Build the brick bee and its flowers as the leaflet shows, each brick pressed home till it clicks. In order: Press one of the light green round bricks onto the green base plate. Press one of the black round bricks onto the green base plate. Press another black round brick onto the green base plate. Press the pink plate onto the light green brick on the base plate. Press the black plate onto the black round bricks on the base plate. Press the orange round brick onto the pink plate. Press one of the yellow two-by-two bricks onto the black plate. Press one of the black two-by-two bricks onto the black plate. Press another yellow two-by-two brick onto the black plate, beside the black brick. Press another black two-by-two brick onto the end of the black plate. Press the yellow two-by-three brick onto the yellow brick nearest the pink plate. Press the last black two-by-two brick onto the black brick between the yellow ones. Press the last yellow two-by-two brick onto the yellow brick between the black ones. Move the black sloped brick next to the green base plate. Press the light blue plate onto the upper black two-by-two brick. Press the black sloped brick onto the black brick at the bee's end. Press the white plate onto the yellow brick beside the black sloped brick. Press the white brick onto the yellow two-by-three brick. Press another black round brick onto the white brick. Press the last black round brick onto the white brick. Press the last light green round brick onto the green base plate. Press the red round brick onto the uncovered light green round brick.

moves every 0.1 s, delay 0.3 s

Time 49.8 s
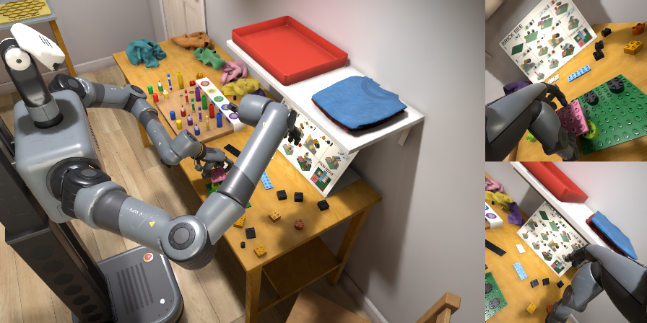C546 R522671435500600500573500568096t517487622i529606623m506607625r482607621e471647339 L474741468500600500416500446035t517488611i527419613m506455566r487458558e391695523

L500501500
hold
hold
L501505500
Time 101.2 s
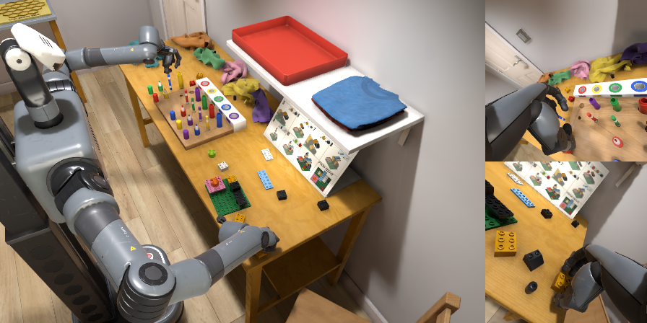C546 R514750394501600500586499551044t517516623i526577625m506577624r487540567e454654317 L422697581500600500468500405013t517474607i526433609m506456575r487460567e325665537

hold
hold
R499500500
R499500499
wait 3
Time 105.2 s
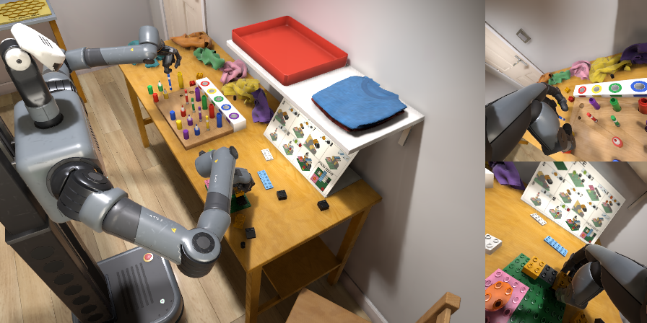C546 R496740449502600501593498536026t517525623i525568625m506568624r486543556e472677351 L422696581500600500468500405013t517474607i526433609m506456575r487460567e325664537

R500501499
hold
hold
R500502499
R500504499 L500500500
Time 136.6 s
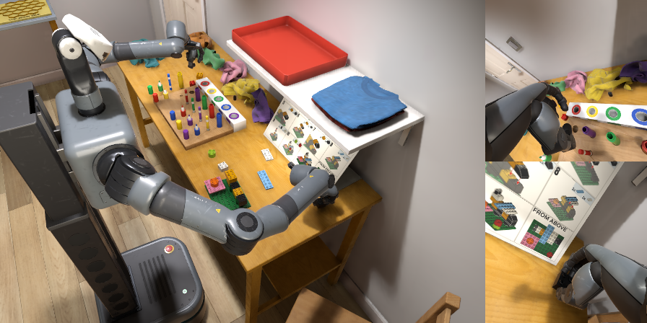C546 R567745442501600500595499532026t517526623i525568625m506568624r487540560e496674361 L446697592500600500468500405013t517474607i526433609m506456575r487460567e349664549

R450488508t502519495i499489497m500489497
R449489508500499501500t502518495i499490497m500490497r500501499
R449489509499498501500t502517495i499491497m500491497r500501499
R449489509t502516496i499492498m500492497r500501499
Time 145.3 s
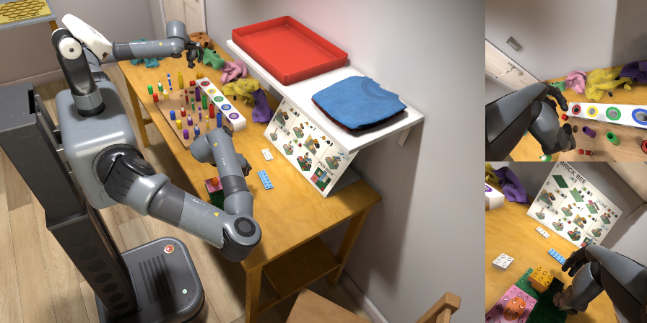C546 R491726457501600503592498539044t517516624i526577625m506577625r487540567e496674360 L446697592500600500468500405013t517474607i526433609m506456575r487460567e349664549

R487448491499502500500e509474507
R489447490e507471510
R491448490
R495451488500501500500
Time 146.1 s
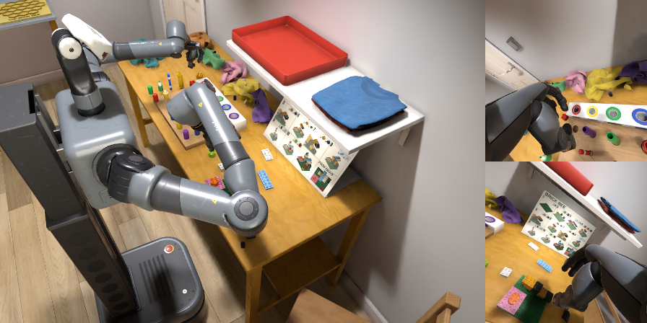C546 R481682450501600503594498535044t517516624i526577625m506577625r487540567e500655363 L446697592500600500468500405013t517474607i526433609m506456575r487460567e349664549

R533493478501498496500
R541499475502497496500
R542503473502497495500
R539505473502500494500
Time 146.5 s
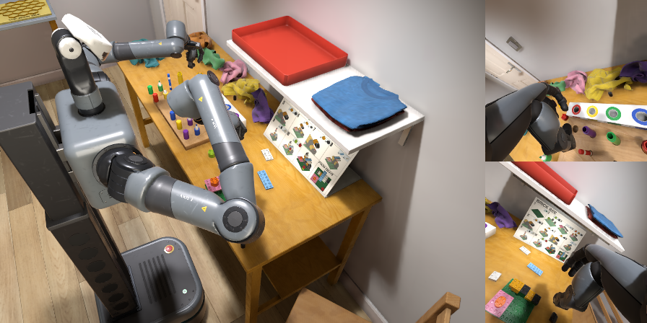C546 R490671441505600504593494537044t517516624i526577625m506577625r487540567e493650346 L446696592500600500468500405013t517474607i526433609m506456575r487460567e349664549

R534506475502502494500e460486467
R528507477502503494500e470505476
R524509477503505493500e479527483
R521513473503506492500e478541484 Le500500500
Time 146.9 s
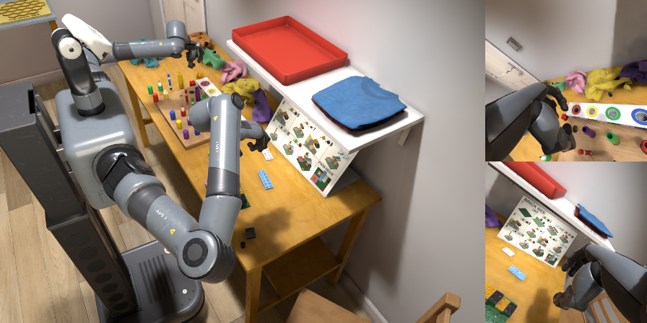C546 R506672431512599507591487538044t517516624i526577625m506577625r487540567e478646330 L446696592500600500468500405013t517474607i526433609m506456575r487460567e349664549

R519521466503507491500
R516528461503507491500
R512534460502505492500
R509537461501503493500
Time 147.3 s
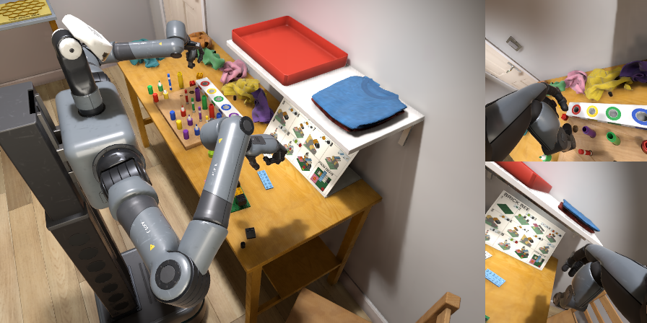C546 R517675420522597510592476532044t517516624i526577625m506577625r487540567e467655322 L446697592500600500468500405013t517474607i526433609m506456575r487460567e349664549

R508539463501502494500
R506541464501501494500
R505541464501501495500
R504541465502500496500
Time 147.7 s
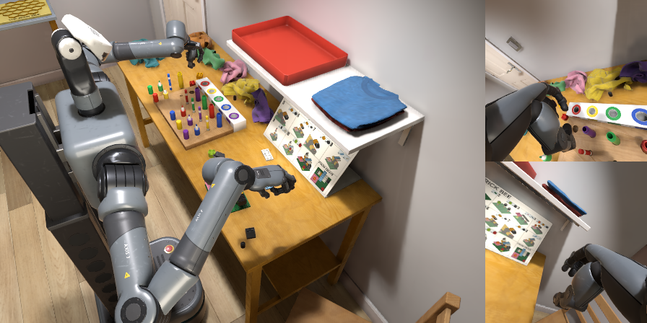C546 R524691401535593511590463524044t517516624i526577625m506577625r487540567e437679315 L446696592500600500468500405013t517474607i526433609m506456575r487460567e349664549

R504541467502499496500
R504538470501499496500
R503531477501500497500
R502522484501500498500
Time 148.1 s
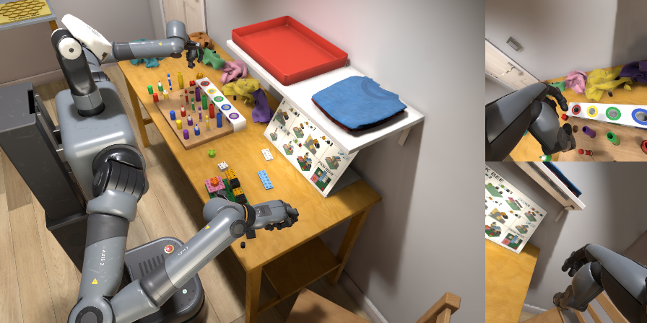C546 R526709385542590512587457524044t517516624i526577625m506577625r487540567e417680314 L446696592500600500468500405013t517474607i526433609m506456575r487460567e349664549

R501511493
hold
hold
hold
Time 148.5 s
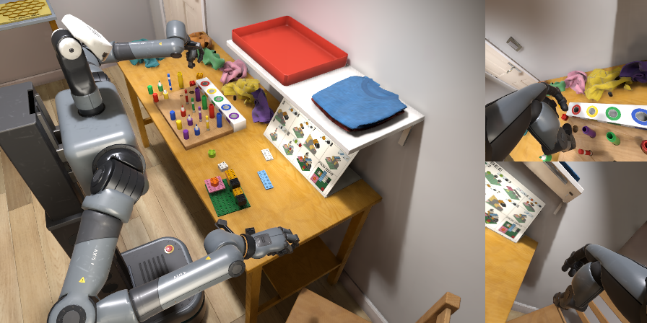C546 R527721377545588513585453524044t517516624i526577625m506577625r487540567e412679314 L446696592500600500468500405013t517474607i526433609m506456575r487460567e349664549

Lt500502503i500497504m500500503
Lt500510511i501487513m500498517
Lt500520516i502472516m500479539
Lt500531512i503468510m500455545
Lt500529504i502475501m500445531
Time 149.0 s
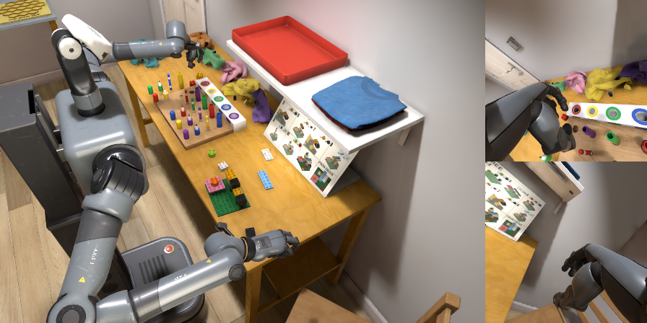C546 R527722376545588513585453524044t517516624i526577625m506577625r487540567e412679314 L446696592500600500468500405015t517475609i526431612m506457577r487460567e349664549

Lm500456511
Lm500476500
Lm500490499
hold
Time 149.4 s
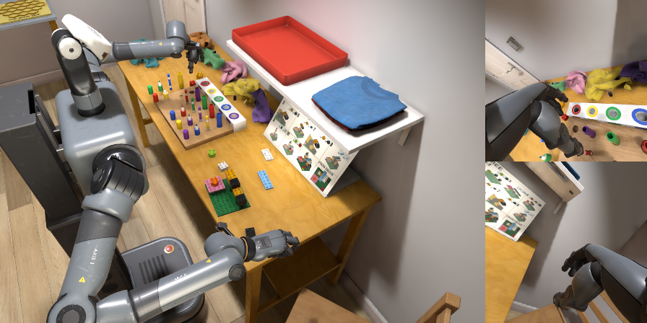C546 R527721376545588513585453524044t517516624i526577625m506577625r487540567e412679314 L446697592500600500468500405089t517508623i529395624m506409626r487460567e349664549

hold
B500500505
B500500515
B500500528
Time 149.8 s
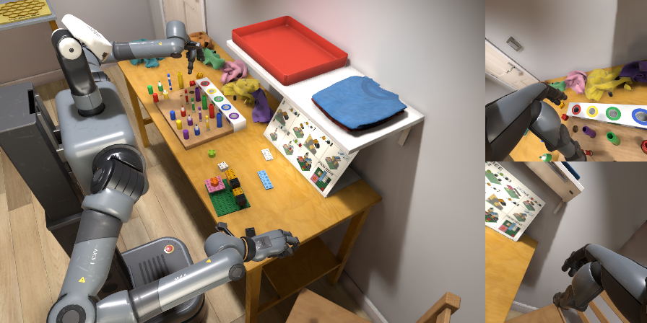C546 R527721376545588513585453524044t517516624i526577625m506577625r487540567e412679314 L446696592500600500468500405096t517512622i529394623m506393625r487460567e349664549

L499500501 B500500540
R500500501 L498500501 B500500550
R500500501 B500500558
L499500500 B500500565
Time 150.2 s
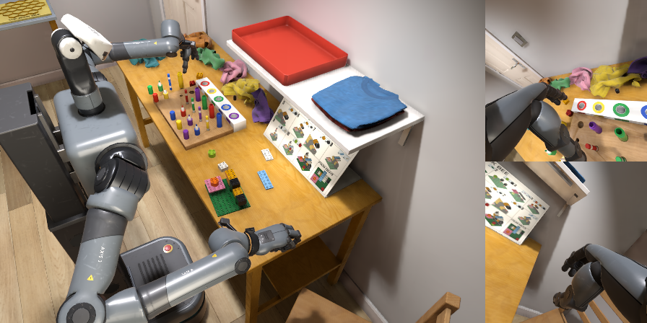C546 R531722386544588517583453530044t517516624i526577625m506577625r487540567e420679316 L434696596500600500475500403096t517512622i529394623m506393625r487460567e341664546

L499500500 B500500570
R500500501 B500500575
B500500578
B500500579
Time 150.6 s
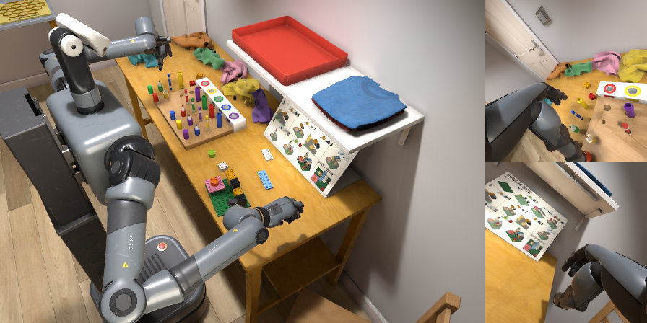C546 R535722414540588525576453545044t517516624i526577625m506577625r487540567e440679325 L400696601500600500494500400096t517512622i529394623m506393625r487460567e318665534

R500499500 B500500579
B500500576
B500500571
B500500564
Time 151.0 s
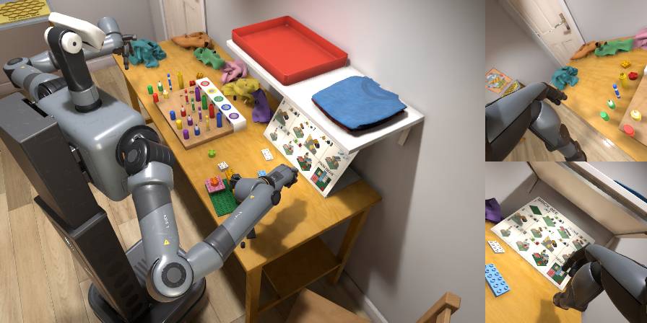C546 R534722449533588533563453562044t517516624i526577625m506577625r487540567e462679340 L359697600500600500517500401096t517512622i529394623m506393625r487460567e295665515

R500500499 B500500556
B500500547
L501500500 B500500538
B500500527
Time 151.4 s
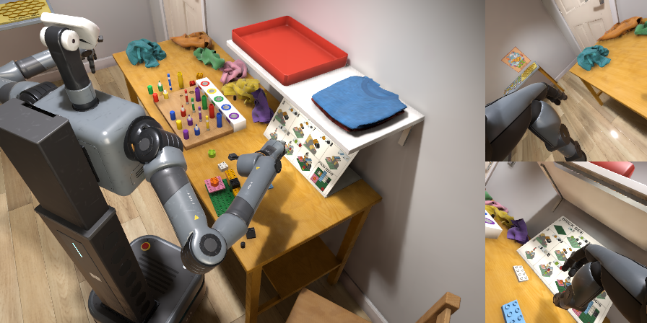C546 R526721478526588539550453573044t517516624i526577625m506577625r487540567e478679356 L325697591500600500536500407096t517512622i529394623m506393625r487460567e279665495

R501500499 B500500515
R501500498 L502499501 B503500505
B513500500
B529500499
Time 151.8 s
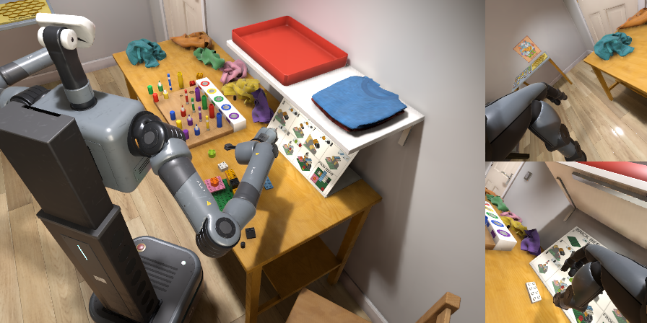C546 R521721490522588541543453577044t517516624i526577625m506577625r487540567e483679364 L311697585500600500544500410096t517512622i529394623m506393625r487460567e273665485

B543500499
B550500500
B550500500
B541500500
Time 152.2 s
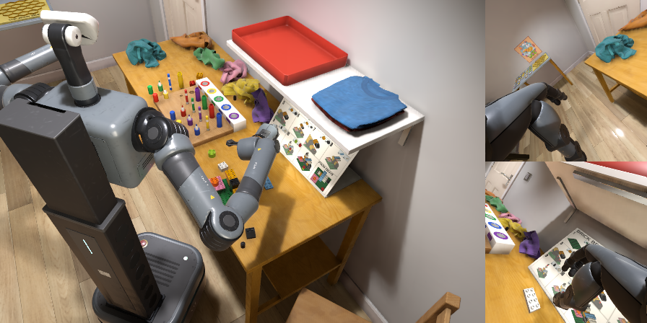C546 R524721496523588542543452577044t517516624i526577625m506577625r487540567e485679370 L314696591500600501544501410096t517512622i529394624m506393625r487460567e275664491

B526500500
B510500499
B500500493
B498500482
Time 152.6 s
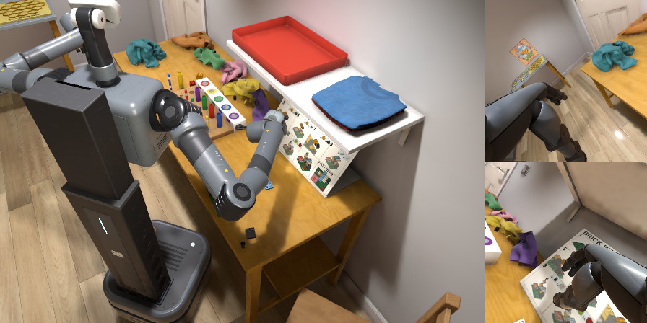C546 R531722517522589541543453577044t517516624i526577625m506577625r487540567e493679391 L321697613500600500544500410096t517512622i529394624m506393625r487460567e283664513

B499500468
R502502501 L503501502 B500500457
B501500447
R501500499 B501500440
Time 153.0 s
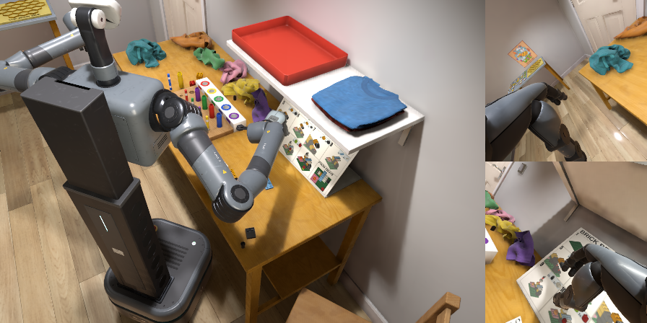C546 R533721509525588540547453575044t517516624i526577625m506577625r487540567e490679387 L328696615500600500540500408096t517512622i529394624m506393625r487460567e286664518

R500499498 L500499499 B500500433
B499500427
L501500500 B500500423
B500500421
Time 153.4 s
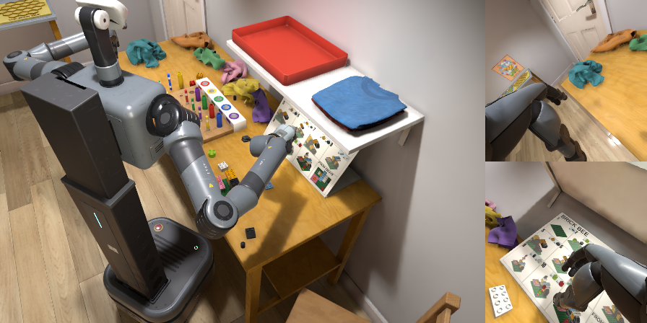C546 R542722485531588535559453566044t517516624i526577625m506577625r487540567e477678371 L358697625500600500523500403096t517512622i529394624m506393625r487460567e299664537

R500500500 B500500420
B500500421
B500500425
B500500430
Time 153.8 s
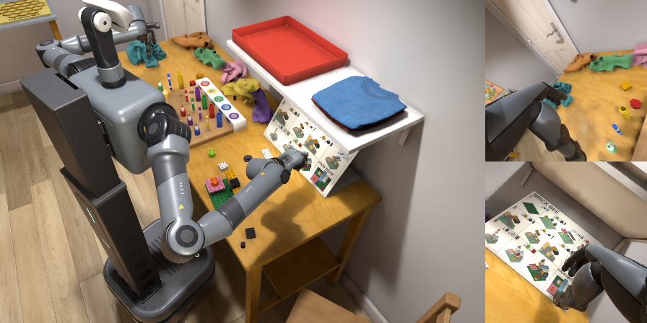C546 R545722455537588528571453552044t517516624i526577625m506577625r487540567e462678359 L394697629500600500503500400096t517512622i529394624m506393625r487460567e315664552

B500500437
B500500445
R500500501 L499500500 B500500455
B500500466
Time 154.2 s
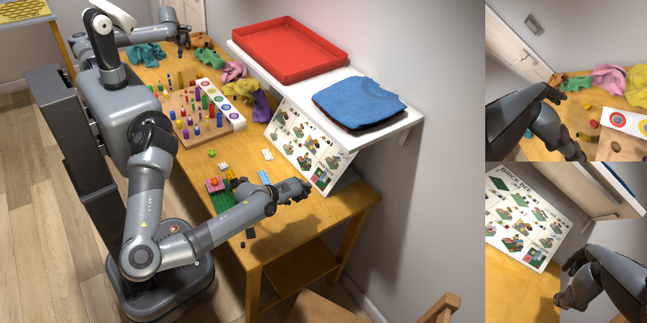C546 R541722419543588519582453534044t517516624i526577625m506577625r487540567e434678345 L437697624500600500479500402096t517512622i529394624m506393625r487460567e346664571

L498500501 B500500477
R500500501 B500500489
L498500501
R500500501
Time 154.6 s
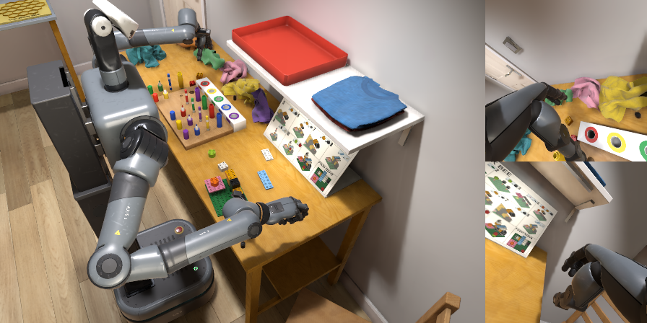C546 R537722404545588514585453525044t517516624i526577625m506577625r487540567e424678342 L455696619500600500469500405096t517512622i529394624m506393625r487460567e357664575

L500500500
hold
hold
hold
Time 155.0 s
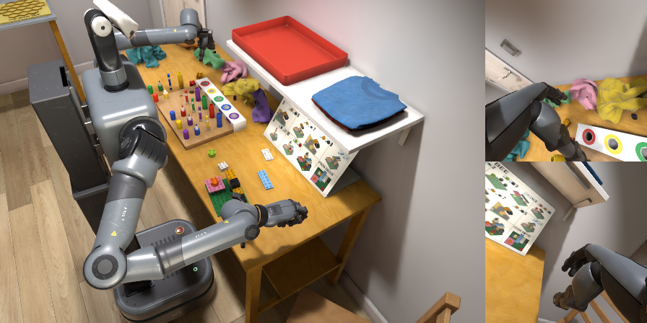C546 R537722403545588513585453524044t517516624i526577625m506577625r487540567e421679341 L456696619500600500468500405096t517512622i529394624m506393625r487460567e359664576

hold
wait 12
L496505509500499500500t500493502i500502501m500502500
L493511518500498500500t500487502i499508502m500508500
L490522524500496500500t500484501i499512501m500512500
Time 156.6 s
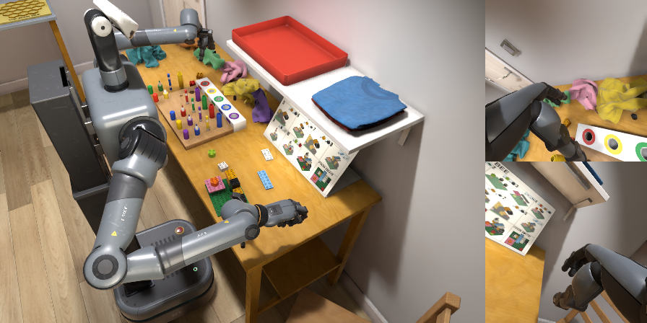C546 R537722403545588513585453524044t517516624i526577625m506577625r487540567e422679341 L456696619500600500468500405096t517512622i529394624m506393625r487460567e359664576

L489532528500494500500t500488500i499512500m500512500
L488538529500493500500t500491499i499509499m500512500
L488540529501492499500t500489500i499510500m500512500
L489541528501492499500t500491500i499512500m500512500
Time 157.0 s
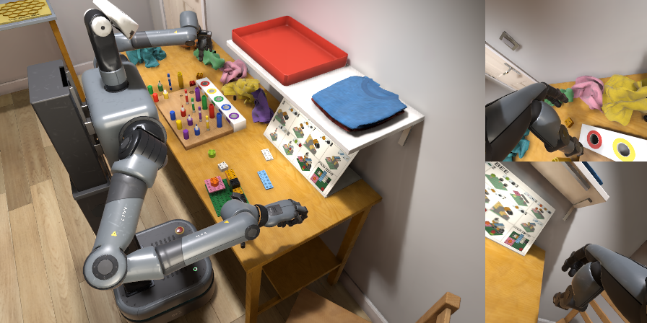C546 R537722403545588513585453524044t517516624i526577625m506577625r487540567e422679341 L453703627500600500472500404078t517498624i528405625m506402625r487460567e359666575

L489541528501492500500t500493500i499511500m500511500e508513500
L489541528501492500500i500505500m500505500
L489541528501492499500t500502500i500501500m500501500
L489537527501493499500t500497500i500502500m500502500r500500499
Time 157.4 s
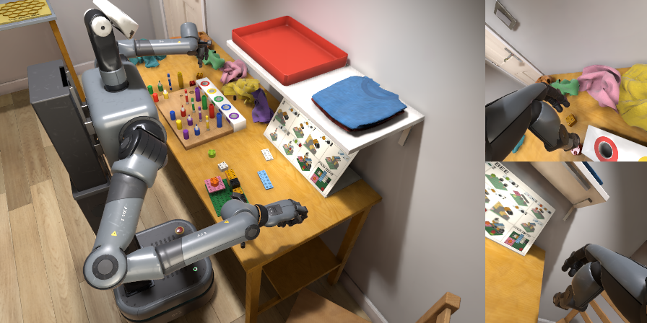C546 R537722403545588513585453524044t517516624i526577625m506577625r487540567e422679341 L447723641500600500485500401050t517486624i527420625m506419625r487460567e361673575

L490532525501495500500t500499500i500502500r500501500
L492523521501496500500t500498500r500500499
L494515515t500495499i500503499m500503499r500500498
L497506509t500499500i500500499m500501500r500499500
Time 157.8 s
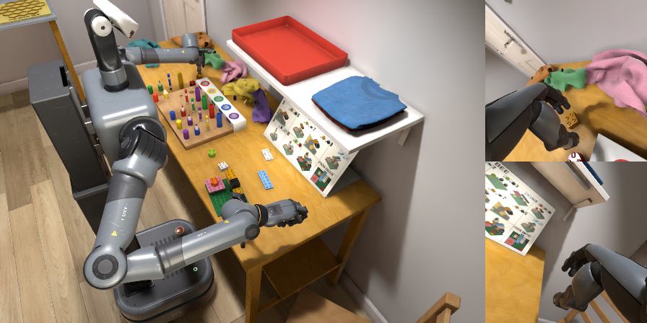C546 R537722403545588513585453524044t517516624i526577625m506577625r487540567e422679341 L442739653500600500495500400045t517484624i526423625m506422625r487460566e367681574

L499502503i500499500r500500501
L500499501500499500500m500499500
L500500500t500501500
hold
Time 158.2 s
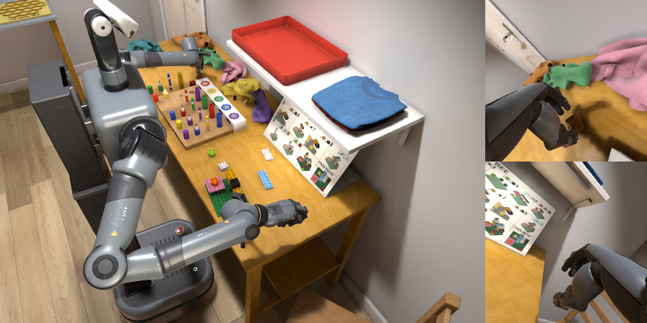C546 R537722403545588513585453524044t517516624i526577625m506577625r487540567e422679341 L440743658501600501497501400042t517482623i526424624m506424625r487460566e369683574

hold
hold
L500505500501502500500
L500512501501504500500
L499515501500504500500
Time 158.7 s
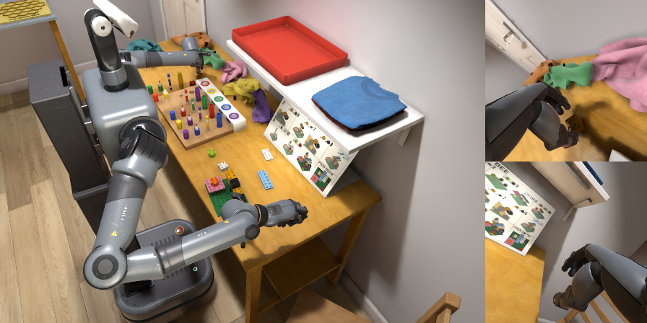C546 R537722403545588513585453524044t517516624i526577625m506577625r487540567e422679341 L440743658501600501498501400044t517483623i526423625m506423624r487460567e370683574

L500513500
L501508499
L500503500
hold
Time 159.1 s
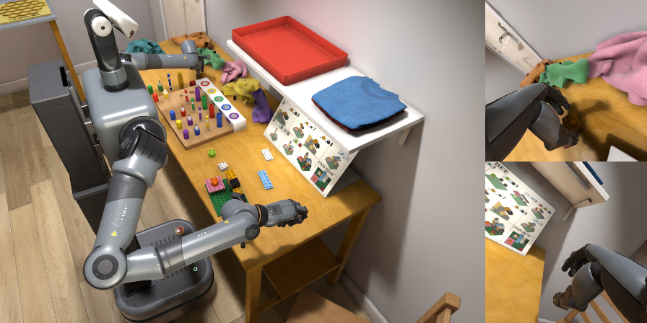C546 R537722403545588513585453524044t517516624i526577625m506577625r487540567e422679341 L440748658501600501493501400044t517483623i526423625m506423624r487460567e370685574

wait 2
L500500500t500494500i499505500m500505500
L500501500t500489500i499511500m500511500
L500500500t500498500i500501500m500501500
L499499500t501489498i500505499m500505499r500500498
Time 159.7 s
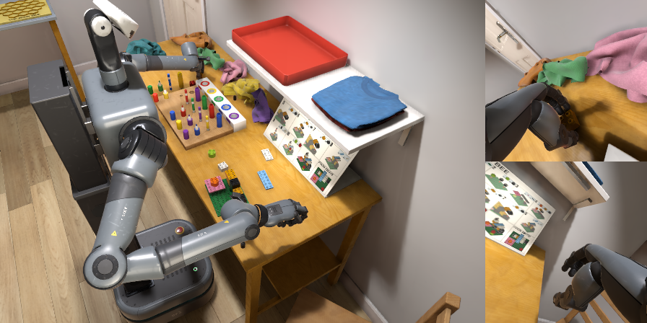C546 R537722403545588513585453524044t517516624i526577625m506577625r487540567e422679341 L440749658501600501493501400044t517483623i526423625m506423624r487460567e370686573

Lt500502500i500504500m500501500r500500501
Li500504500m500499500r500500501
Lt500494499m500503499r500499500
L500498500t502479495i500505498m500508497r500500497
